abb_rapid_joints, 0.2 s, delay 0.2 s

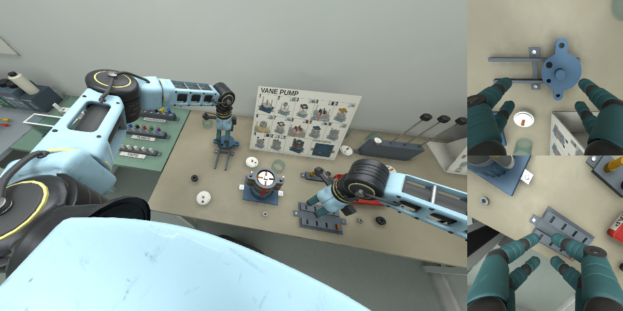R joints 86 58 -109 128 -106 74 -63, 357 -188 912, 1 0 -100, 71 -71 1, 15, tips 19 -15 131, 19 16 131, -19 15 131, -19 -15 131. L joints 86 38 -110 76 -87 67 50, 543 232 883, 0 0 -100, 98 20 0, 88, tips 18 52 131, 19 -52 131, -19 -53 131, -19 52 131. Torso joints 756. Base. Head 21 57. Camera 120 26 1443, 51 20 -84, 37 -93 0
T_ROB_R: MoveAbsJ [86.5,58.4,-109.0,127.8,-106.2,73.7,-62.8], vmax, fine, tool0;
T_ROB_R: g_MoveTo 14.7;
T_ROB_R: Set_thumb [18.6,-15.2,131.5];
T_ROB_R: Set_index [18.6,15.7,131.2];
T_ROB_R: Set_middle [-18.6,15.1,131.2];
T_ROB_R: Set_ring [-18.6,-15.2,130.9];
T_ROB_L: MoveAbsJ [86.4,38.0,-110.3,76.1,-87.3,67.2,49.6], vmax, fine, tool0;
T_ROB_L: g_MoveTo 87.8;
T_ROB_L: Set_thumb [18.2,52.0,130.7];
T_ROB_L: Set_index [18.6,-52.1,131.2];
T_ROB_L: Set_middle [-18.6,-52.7,131.0];
T_ROB_L: Set_ring [-18.6,52.1,131.0];
Set_torso [756.4];
Set_base [0.0,0.0,0.0];
Set_head [21.5,56.8];

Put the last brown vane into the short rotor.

T_ROB_R: MoveAbsJ [79.7,74.5,-115.8,124.0,-114.7,62.6,-51.5], vmax, fine, tool0;
T_ROB_R: g_MoveTo 14.9;
T_ROB_R: Set_index [18.6,15.7,131.6];
T_ROB_R: Set_middle [-18.6,14.5,130.4];
T_ROB_R: Set_ring [-18.6,-14.8,131.3];
T_ROB_L: MoveAbsJ [86.1,37.8,-110.3,75.8,-87.3,67.0,49.5], vmax, fine, tool0;
T_ROB_L: g_MoveTo 87.7;
T_ROB_L: Set_index [18.6,-52.0,131.3];
T_ROB_L: Set_middle [-18.6,-52.3,131.0];
T_ROB_L: Set_ring [-18.6,51.8,131.0];
Set_torso [758.3];
Set_base [0.1,-0.1,0.0];
